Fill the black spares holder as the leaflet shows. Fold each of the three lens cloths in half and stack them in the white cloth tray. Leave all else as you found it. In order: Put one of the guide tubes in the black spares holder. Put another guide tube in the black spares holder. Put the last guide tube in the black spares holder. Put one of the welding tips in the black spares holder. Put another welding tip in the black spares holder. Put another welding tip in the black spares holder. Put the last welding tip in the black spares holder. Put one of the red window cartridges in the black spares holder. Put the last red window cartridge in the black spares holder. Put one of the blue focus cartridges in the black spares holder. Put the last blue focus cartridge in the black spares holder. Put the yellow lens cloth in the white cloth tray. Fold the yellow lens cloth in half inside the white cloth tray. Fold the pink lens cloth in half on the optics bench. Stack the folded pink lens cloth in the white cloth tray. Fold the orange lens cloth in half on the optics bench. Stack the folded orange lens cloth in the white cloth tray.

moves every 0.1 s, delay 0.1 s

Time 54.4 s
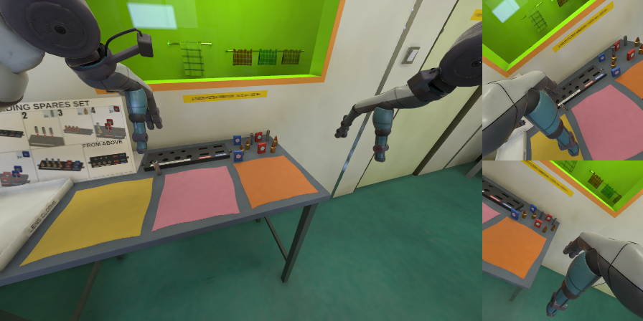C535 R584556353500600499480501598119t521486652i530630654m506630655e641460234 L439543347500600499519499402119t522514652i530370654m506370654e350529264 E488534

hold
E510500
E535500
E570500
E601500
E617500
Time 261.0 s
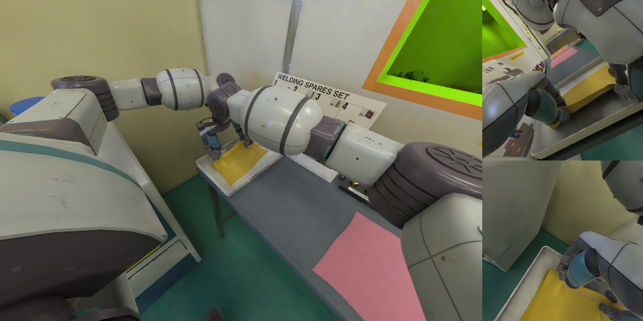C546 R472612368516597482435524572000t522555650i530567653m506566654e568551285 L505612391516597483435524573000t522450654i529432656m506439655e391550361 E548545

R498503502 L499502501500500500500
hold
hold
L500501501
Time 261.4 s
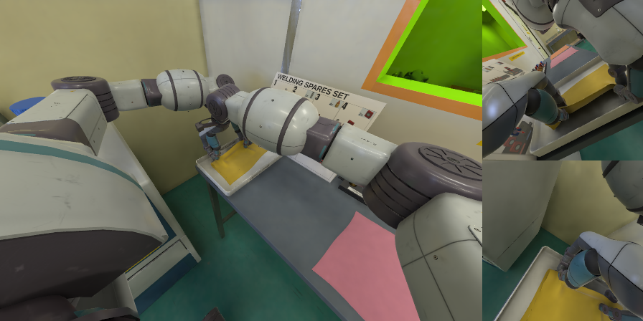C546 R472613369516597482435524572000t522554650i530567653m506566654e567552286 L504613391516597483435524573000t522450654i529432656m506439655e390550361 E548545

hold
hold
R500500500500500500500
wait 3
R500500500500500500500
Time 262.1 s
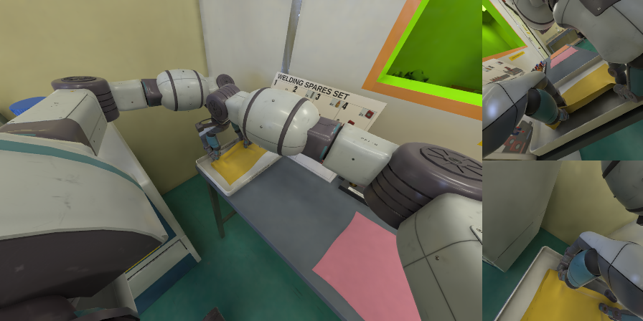C546 R472613369516597483435523573000t522555650i530567653m506566654e567552286 L504613392516597483435524573000t522450654i529432656m506439655e390550361 E548545

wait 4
R500501500500500501500t502510496i499493498m500496498 Lt502477491i500515494m500505497
R501501500501500502500t501498500i499502500m500504500 Lt501495496i500501498m500493499
R502500499503500503500t500484502i500511501m500508500 Lt500513499i500487500m500483500
R502499499505500504500t500481503i500513502m500515502 Lt500517499i500489499m500479500
R502498498507500506500i500511502m500515502 L500500501t499520501i500484500m500483501
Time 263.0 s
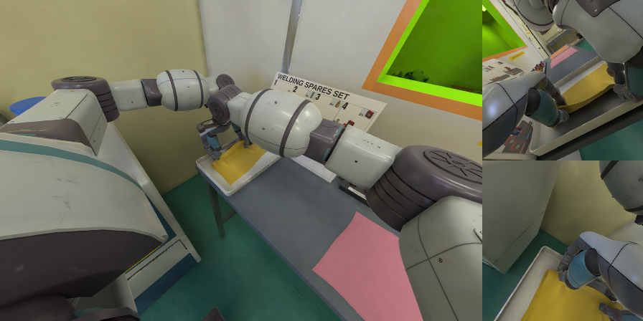C546 R472613369514598484435521573000t522551651i530570653m506568653e569553284 L504613391516597483435524573000t522451652i530430655m506432654e390550361 E548545

R502498498508500508500m499514501 L499500501t499510500i500492499m500492500
R503498498508500507500i500502500m499509500 L499500501i500496500
R502499498506500506500m499507501
R501499499504500504500m500502501
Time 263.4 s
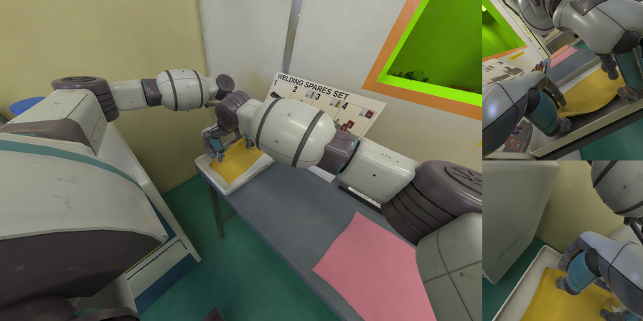C546 R473612368505600495434507575026t521535653i530581655m506584654e576557280 L504613392516597483435524573032t521468653i530416654m506416654e390550361 E548545

R501499499503500503500m500497500 L499500501
R500497499m501495500 L499497501
R500495499 L499494501501500501500
R500491500m500498500 L499490501502500502500
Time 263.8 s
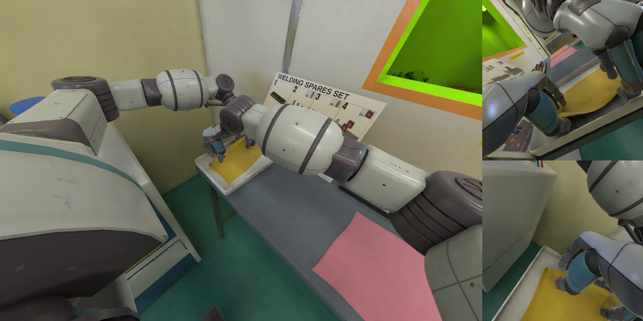C546 R473611368500600500434500575027t522535653i530581655m506583655e580560277 L504612392516597483435524573032t521468653i530416654m506416654e390550361 E548545

R501488499e502491501 L498486502504500504500
R501484499e502488501 L499481502505500505500
R501481499e502487501 L500477501506500505500
R501482499 L501478499505500505500
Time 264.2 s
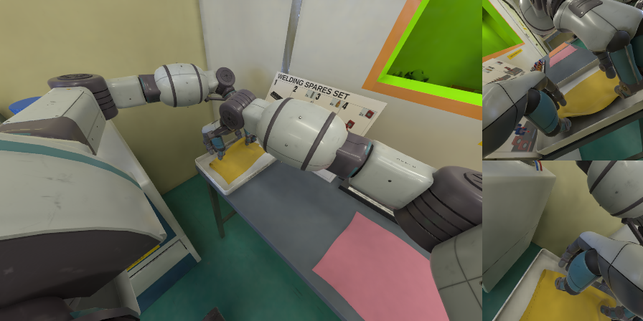C546 R473606368500600500434500575026t522535653i530581655m506582655e580556278 L503606393511599488434516574032t521468653i530416654m506416654e390547361 E548545

R501485498 L502483498504500504500
R501489499 L502488498503500503500
R501493500 L502493498502500502500
L501496499
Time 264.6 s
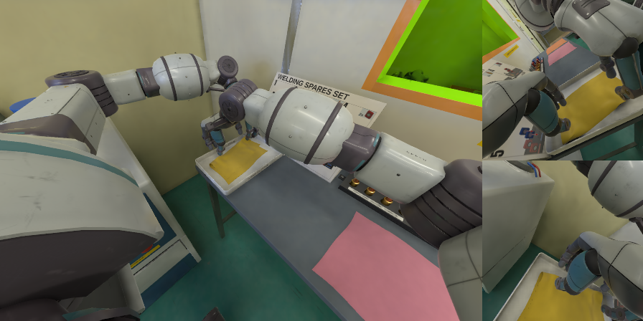C546 R473601367500600500434500575026t522535653i530581655m506582655e581554278 L503601393506600494434509574032t521468653i530416654m506416654e390547361 E548545

hold
hold
hold
R501500499t500504500i500496500m500496500 L501501501t500497500i500503500m500503500
R503501498500499500500t500505500i500494500m500494500 L503502501t500495500i500505500m500505500
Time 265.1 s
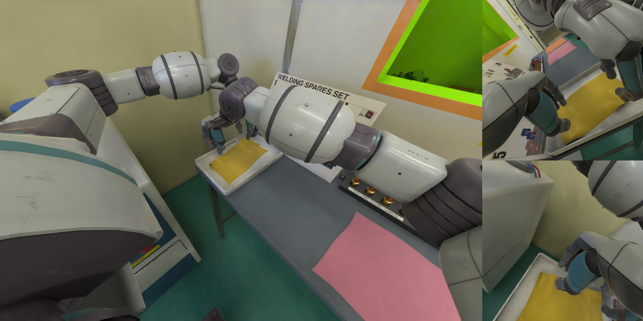C546 R473600367500600500434501575026t522535653i530581655m506582655e581553278 L503599392505600494434508574032t521468653i530416654m506416654e390546361 E548545

R506503496t500505500i500494500m500494500 L505503502501500501500
R509504495500499500500t500503499i500497499m500498499 L507504502501499501500t500496500i500505500m500505500
R512505493500499500500t500509498i500495499m500497499 L510506503501499501500t500497500i500505500m500505500
R513506492500498500500t499500500i500499500m500499500 L511508503501498501500t500497500
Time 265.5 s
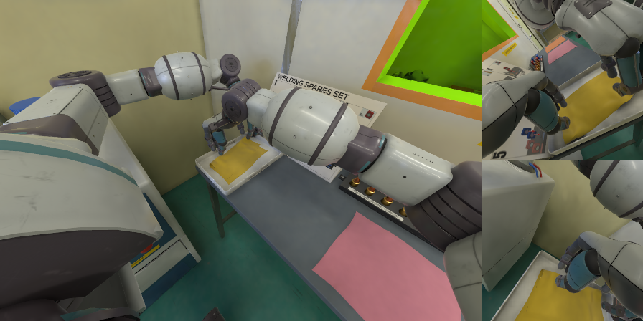C546 R475601366500600500433501574015t522540653i530575655m506576655e583554276 L505601393504600495433507574022t521463653i530421655m506421654e392547362 E548545

R515509491t500503500i500497500m500498500 L512510504502498502500t500497500
R515510490500498500500t500497501i500502500m500501500 L511511504t501500500
R514513490500498500500e514506489 L511513503502499501500t500495499i500504499m500502499
R512515492500498500500m500501500e512506490 L508514503502498501500t500499500i500501500m500501500
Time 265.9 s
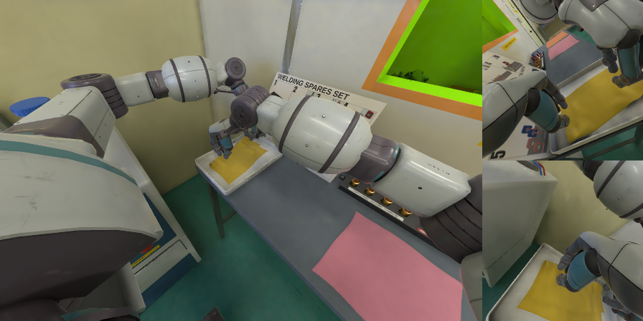C546 R481604362500600500431500572009t521543653i530573654m506574654e588557272 L510604395502600497432504573015t522460653i530425655m506425654e396550364 E548545

R509516493 L506515502502498501500t500498500i500502500
R506516495500498501500 L504514502501498501500t500494499i500504499m500502500
R504515496 L503513501501499501500t500501500i500499500m500499500
R503513498 L501510501501499501500t500501500m500499500
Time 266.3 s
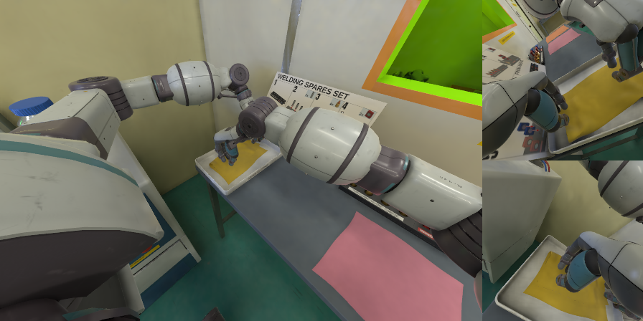C546 R485611359500600501429499570013t521542653i530575654m506575654e592561268 L512610396501600499429501571007t522456652i530429654m506427654e399552365 E548545

R501509499 L500508500501499501500t500503501i500496501
R500507499500499500500 L500505500t500501501
hold
R501501500
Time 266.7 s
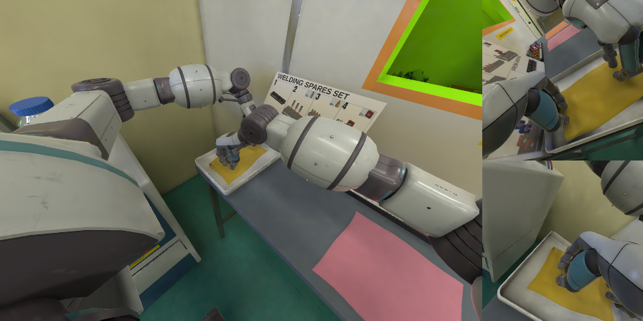C546 R485614358500600500428499570013t521542653i530575654m506575654e592563267 L513613396499600500429500570013t522459653i530426655m506425654e399552365 E548545

L500500500
hold
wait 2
R500501500 L500501500
hold
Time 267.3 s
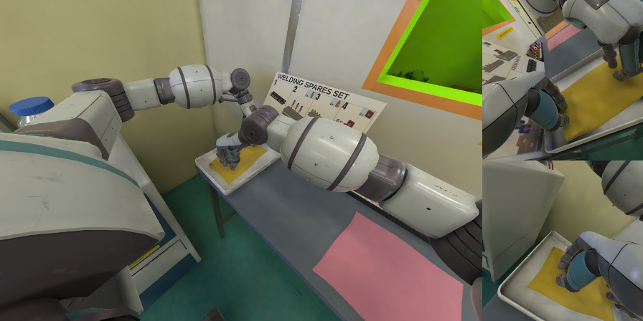C546 R486615358500600500428499569013t521542653i530575654m506575654e593563267 L513613396499600500429500570013t521459653i530425655m506425654e399553365 E548545

R500502500 L500501500
L500501500
R500502500 L500502500
hold
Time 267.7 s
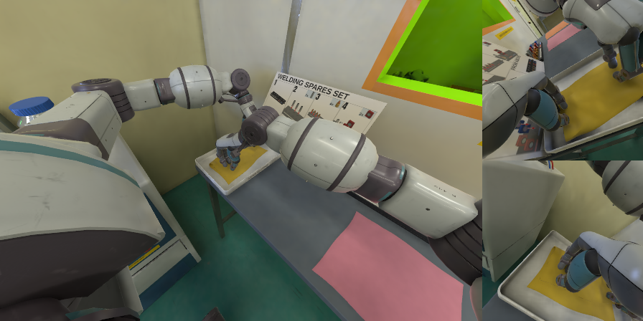C546 R486615358500600500428499569013t521542653i530575654m506575654e593563267 L513614396499600500429500570013t521459653i530425655m506425654e399553365 E548545

R500502500 L500501500
R500501499 L501501499
R500501498 L502501497
R501501497 L503501496
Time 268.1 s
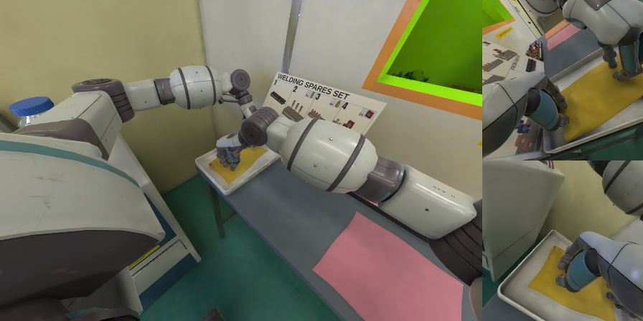C546 R486616358500600500428499569013t521542653i530575654m506575654e593564267 L513614396499600500429500570013t521459653i530425655m506425654e399553365 E548545

R501502497 L503501496
R501501497t500499500 L503501496
R500501497 L503501495
R501501497 L503501495
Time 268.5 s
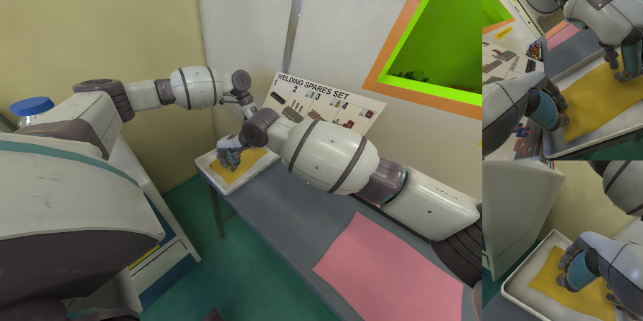C546 R486616357500600501428499570012t521542653i530575654m506575654e593564267 L514614394499600500429500570013t521459653i530426655m506425654e399553365 E548545

R501501496 L503501495
R501501497t500498501 L504501496
R501501497 L504501496
R501501498 L503501497
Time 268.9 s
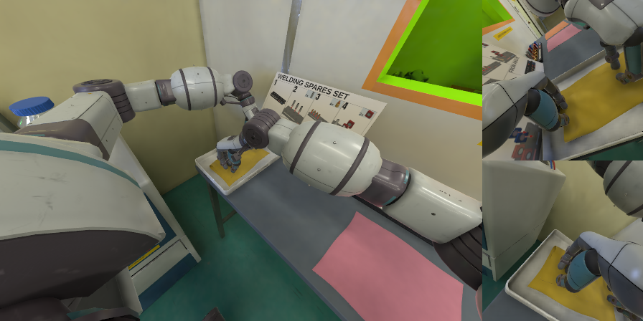C546 R486616356500600501428499569013t521542653i530575654m506575654e594564266 L515614392499600500429500570013t521459653i530426655m506425654e399553365 E548545

L501501498
Lt500500499i500499500
R500502500
Rt501498500
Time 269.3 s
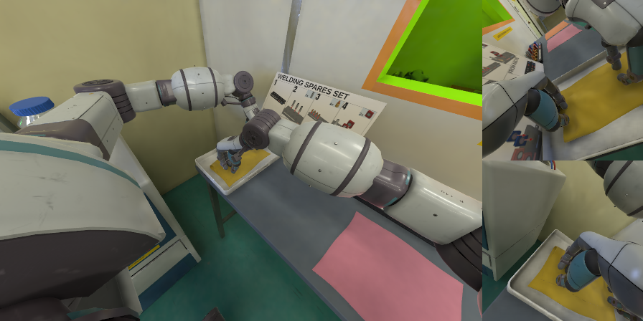C546 R486616355500600500428499569013t521542653i530575654m506575654e594564265 L516614391499600500429500570013t521459653i530426654m506425654e399553365 E548545

R500501500t501496500i500502500m500502500 Lt500503500i500496500m500497500
R500498500t501491500i500505500m500505500 L500497500t499507500i500492500m500494500
R500494500t501487500i500508500m500508500 L500494500t500512500i500487500m500491500
R501494500t500485500i500510501m500510501 L500494497501498500500t500513500i500486500m500489500
R502497499t500491500i500510500m500509500 L500497494501497500500i500492500m500491500
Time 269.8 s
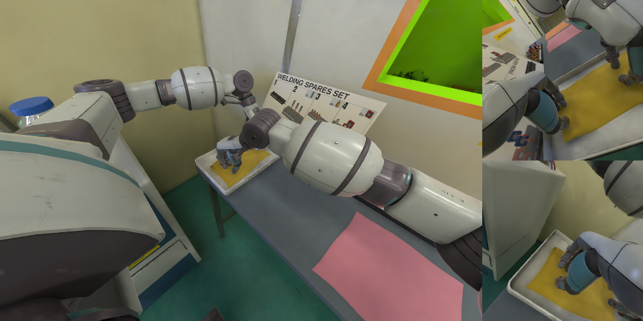C546 R486615355500600500428500569025t522534653i530579654m506580654e594563265 L516613391499600500429500570026t521465653i530418654m506420654e399553365 E548545

R502500498t500497500m500506500 L499499492500495500500t500504500
R502500498i500503500 L499500491500495500500t500501501i500501501
R503500498t500501500 L499500490500494500500i500501500
R503500498 L500500490500494500500i500501500
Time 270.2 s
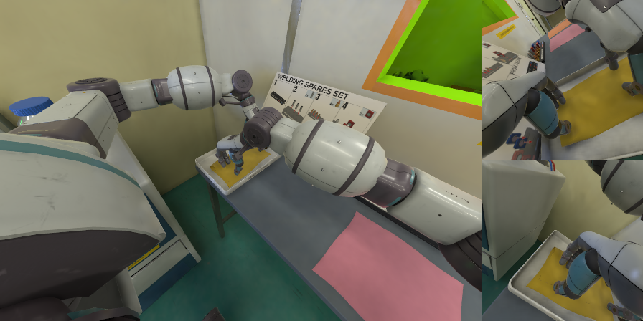C546 R487614355500600500428499570042t522526653i530589654m505589654e595563265 L515613388499600501425499566043t521474653i530410654m506411654e396552364 E548545

R503500498 L499500491500495500500
R501500498 L499501492501496500500
R501502499 L500502496
R500503500 L500503499
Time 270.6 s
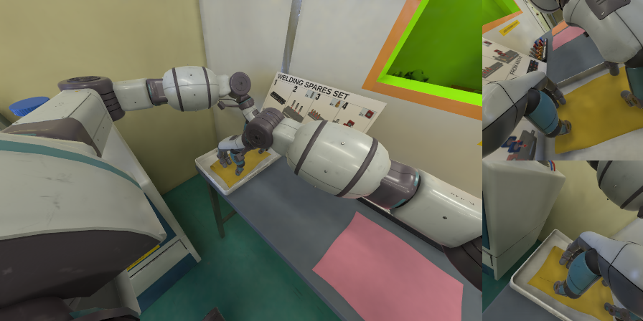C546 R488614354499600500428499570042t522526653i530589655m505589654e596563264 L515613385499600501420498560042t521474654i530411654m506411654e393550362 E548545

R500505500 L500504500
R500504500 L500504500
hold
L500501500
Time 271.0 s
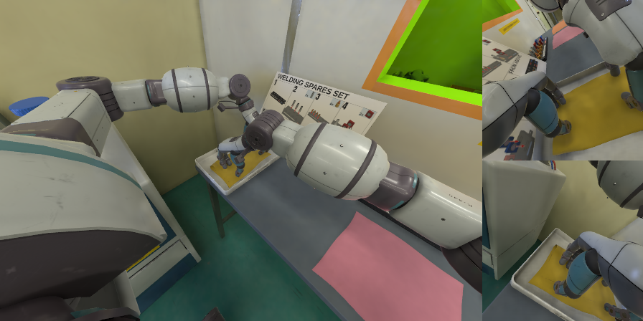C546 R488616354500600500428499569042t522526653i530589655m505589654e596564264 L515614384499600502420498560042t521474654i530411654m506411654e393550362 E548545

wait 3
R500501500
R500502500 L500501500
R500503500 L500502500
R500504500 L500503500
R500503500 L500504500
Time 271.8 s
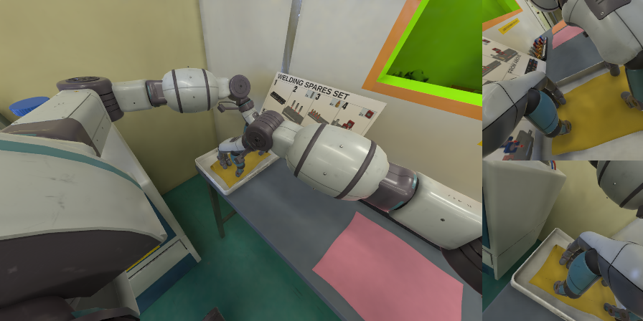C546 R488616354499600500428499569042t522526653i530589655m505589654e596565264 L515615384499600502420498560042t521474654i530411654m506411654e393551362 E548545

hold
Lm500500501
L500503501i500499501
Rt500501500m501501500 Lm500499501
hold
Li500498500
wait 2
R500503501t500503500i500496500m499497500 L499503501t500495500i500504500m500504500
R499503502t500507500i500493500m499493500 L498503502t500492500i500508500m500507500
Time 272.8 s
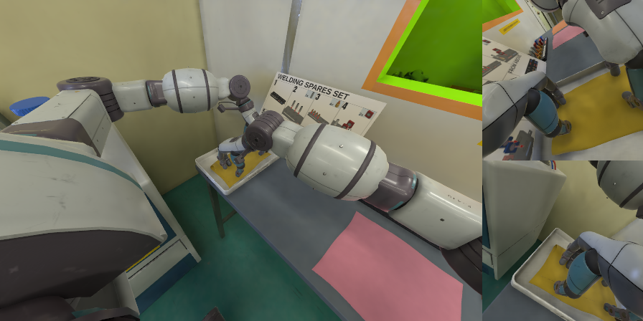C546 R488616354500600500428499570042t521527653i530589655m506590654e596565264 L515615385499600501420499560042t521474654i530411655m506411654e393551362 E548545

R498503503t500510500i500490500m500490500 L497503502t500489500i500511500m500510500
R497503503t500509500i500494500m500495500 L496504503t500494500i500506500m500505500
R497503503t500504500i500494500m500495500 L496503503t500495500i500505500m500504500
R498503503t500503500m500497500 L497503503t501492498i500506499m500503499
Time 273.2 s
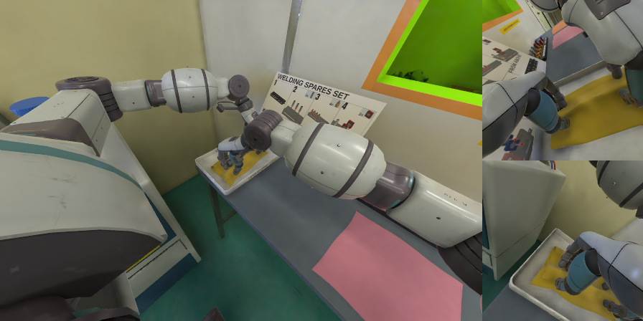C546 R487616355499600500428499570024t521536653i530580655m506581654e595565265 L514615385499600501420499560023t521464654i530420655m506420654e392550362 E548545

R498503503t501503499i500496499m500498500 L497503502t502485496i500511497m500506498
R498503502t501512497i500492498m500496499 L497503502t502485495i500511496m500506498
R498503502t502517495i500489497m500495498 L497503502t500493498i500505498m500503499
Rt501512497i500493498 Lt499500500i500501500m500501500
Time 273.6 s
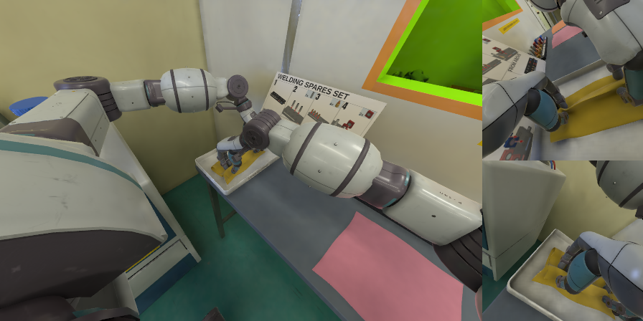C546 R486616355500600500428499569012t522542652i530573654m506576654e594565265 L513615386499600502420498560004t523452650i530430652m506425653e392550362 E548545

Rt500504499i500497499m500498500 Lt499504502i500498502m500500501
Rt500498501i500501500m500500501 Lt499505501i500498501
Rt500496502i500501501m500501501 Lt499504501i500498501
Rt500495502i500502501 Lt499503501
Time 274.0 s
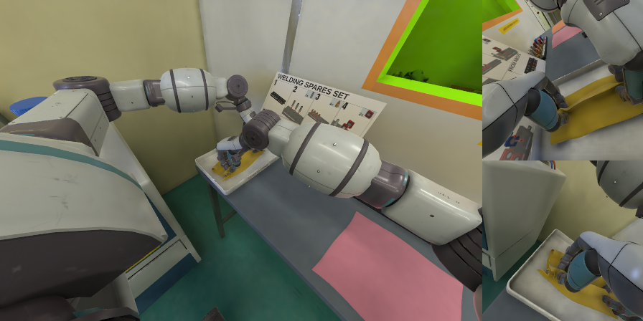C546 R486616356499600500428499569004t522548651i530570653m506574653e594565266 L513615386499600502420498560008t522455652i530428653m506425653e391550362 E548545

hold
Rt499497501i500502501m500500501 Lt500502501i500498501
hold
Rt500497501
Lt500502501
hold
Rt500496501i500504501m500503501 L500502501499500500500t500499500i500499500m500501500
R501502500t500490501i500511501m500509501 L500503501499500501500i500501500
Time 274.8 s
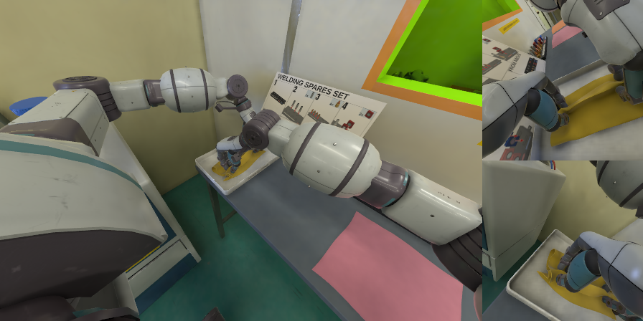C546 R486616356499600501428499569009t522543653i530571654m506574654e594565266 L513615386499600502420498560010t522457653i530428654m506425654e391550362 E548545

Rt499486501i500516501m500514501 L501503501498500501500i500501500
Rt499486500i500515500m500513500 L501503501498500502500
R501503500t500489500i500511500m500510500 L500503501498500502500t500499500
R502503499t500491500i500508500m500507500 L500503501498500501500
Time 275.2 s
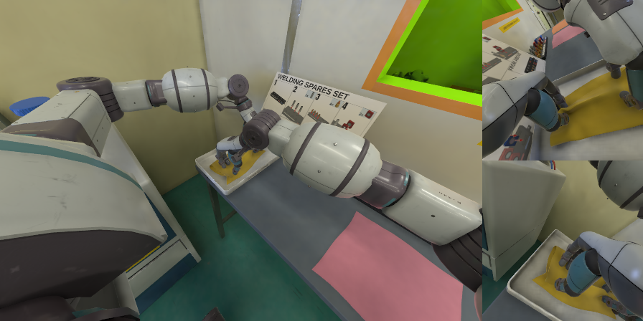C546 R486616356499600501428499569035t521531653i530586654m506587654e594565266 L513615386497600499420498560009t522457653i530428654m506426654e393551362 E548545

L500503501498500501500
Rt500493500 L500503501498500501500
R501503500t500496500i500504500m500503500 L501503501498500502500
Rt500503500i500499500m500499500 L501503501498500502500
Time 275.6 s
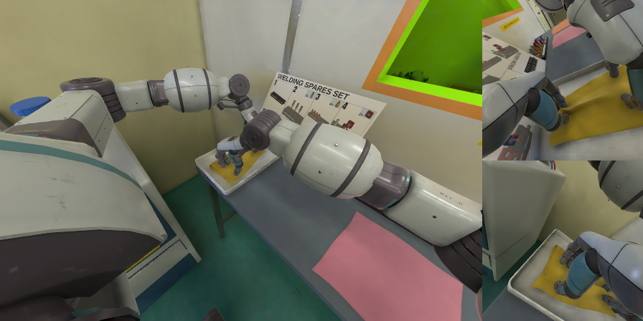C546 R487616355499600501428499569044t521527653i530592654m506591654e595565265 L513615386496600497420498560008t522456653i530428654m506427653e394551363 E548545

R502503499t500505500i500498500 L501503501498500502500i500501500
L500503501498500501500m500500501
hold
Lm500500501
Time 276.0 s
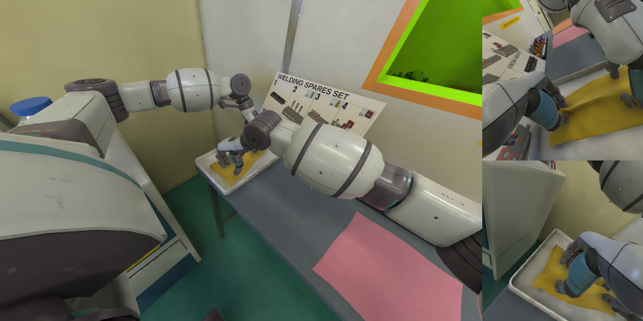C546 R487616355499600501428499569039t521531652i530591654m506590654e595565265 L513615386494600495420498560008t522456653i530429654m506427653e395552364 E548545

Lt500498500
hold
Lm500500501
Lt500498499i500501500m500501501
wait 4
Li500503499m500499500
hold
Li500503499
Li500503499m500499500
hold
Li500503499m500499500
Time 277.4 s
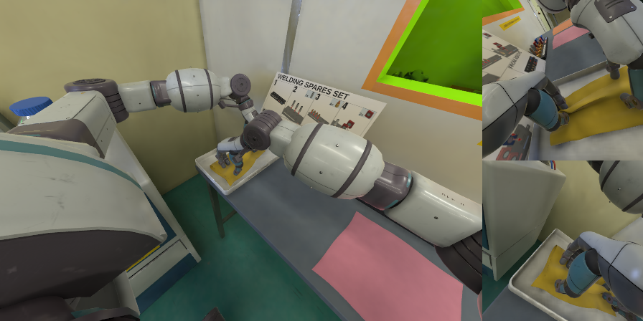C546 R487616355499600501428499569039t521531652i530591654m506590654e595565265 L513615386494600495420498560005t522456652i530432653m506428653e395552364 E548545

hold
Lm500499500
hold
Lm500499500
Lm501499500
hold
Lm500499500
Lm500498500
L500502501500500501500i500505498m500492501
L501503500500500502500m500491502
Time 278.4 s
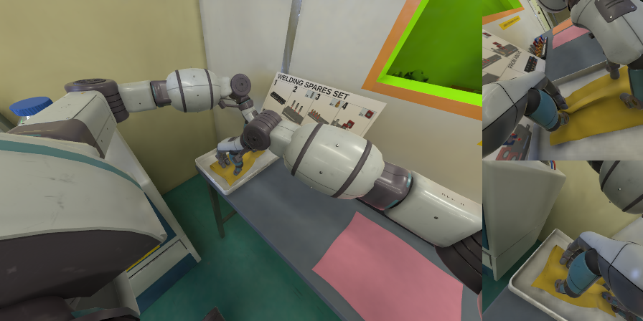C546 R487616355499600501428499569039t521531652i530591654m506590654e595565265 L513615386494600495420498560006t522456652i530433653m507425652e395552364 E548545

L501503500501500502500m500491502
L501502500502500502500m500490502
L501503500502500502500m500490502
Lm499490502
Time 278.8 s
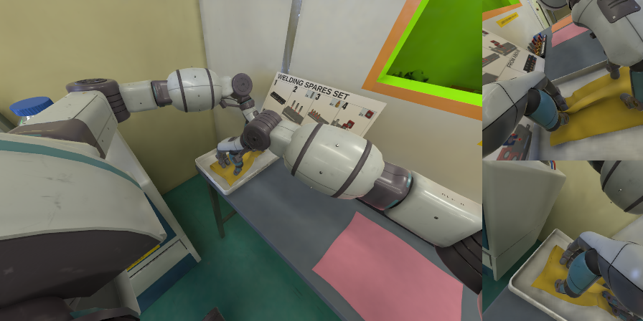C546 R487616355499600501428499569039t521531652i530591654m506590654e595565265 L513615386491600497420495559009t522456653i530435652m507418652e396552364 E548545

L500503500m499489503
Lm500489503
Lm500489503
Lm500489503
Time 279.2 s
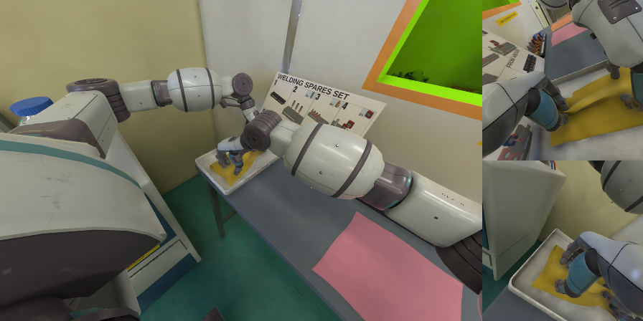C546 R487616355499600501428499569039t521531652i530591654m506590654e595565265 L513615386491600497420494559011t522456653i530435652m506413653e396552364 E548545

Lm500489502
Li500496502m499492502
Lm499489502
Lm499488502
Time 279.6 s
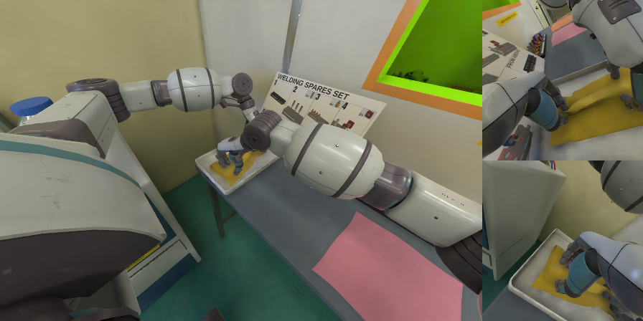C546 R487616355499600501428499570039t521531652i530590654m506590654e595565265 L513615386491600497420494559014t522455652i530433653m506409653e396552364 E548545

Li500498501
Lm500488502
Lm500488501
Lm500488501
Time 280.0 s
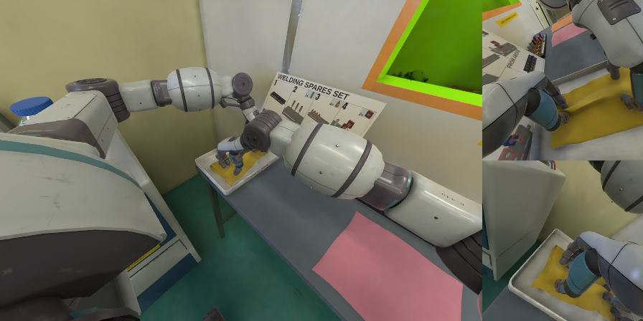C546 R487616355499600501428499570039t521531652i530590654m506590654e595565265 L513614386491600497420495559018t522455652i530430655m506402653e396552364 E548545

hold
hold
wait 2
Lt499499501i500508497
hold
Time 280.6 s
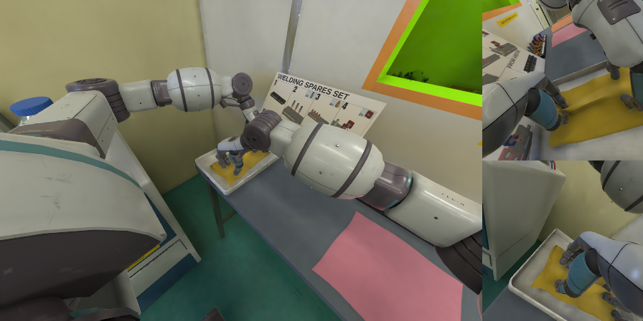C546 R487616355499600501428499570039t521531652i530590654m506590654e595565265 L513614386492600497420495559020t522454652i530430655m506397653e396552364 E548545

hold
Li499505497
hold
Lt501499500
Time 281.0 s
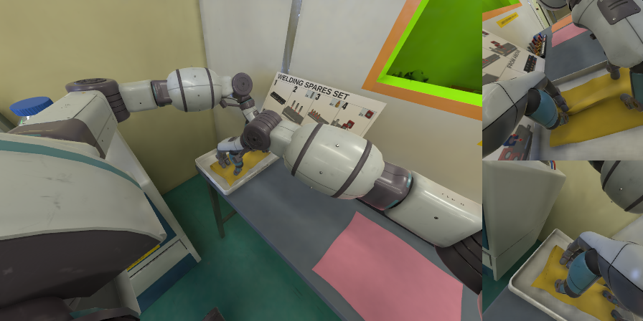C546 R487616355499600501428499570039t521531652i530590654m506590654e595565265 L513614386492600497420495559018t520455653i530437652m506397653e396552364 E548545

Li500505497
hold
Li500505497
Li500505497
Li500505497
Li499506497
Li499506496
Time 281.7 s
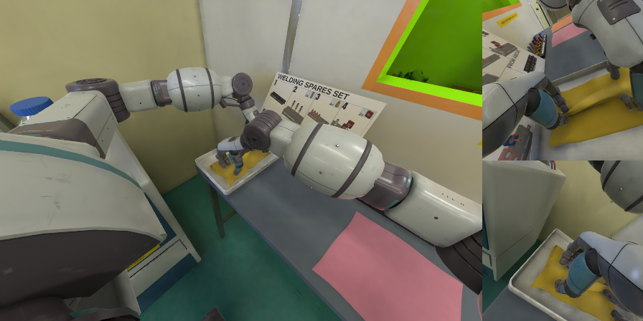C546 R487616355499600501428499570039t521531652i530590654m506590654e595565265 L513614386492600497420495559018t520457654i530440649m506396653e396552364 E548545

R501501501
R501499501 L500503500
R500498500 L500501500
R500498500501500501500 L500499500
